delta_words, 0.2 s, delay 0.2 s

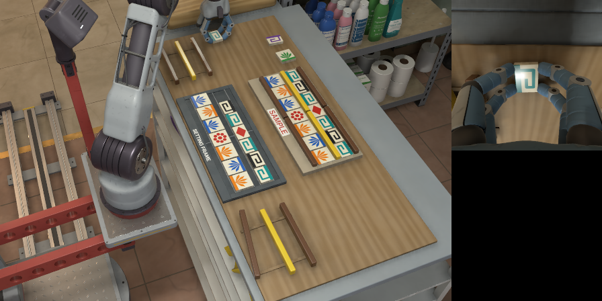R -32 1141 1461, 0 100 0, 92 0 39, 31, tips 18 -24 146, 18 23 146, -18 24 146, -18 -24 146. Base. Camera 1165, 0 77 64, 100 0 0

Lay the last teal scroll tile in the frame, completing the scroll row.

R up 3 close 15t500508498i500488496m500486496r500513496 B500500500
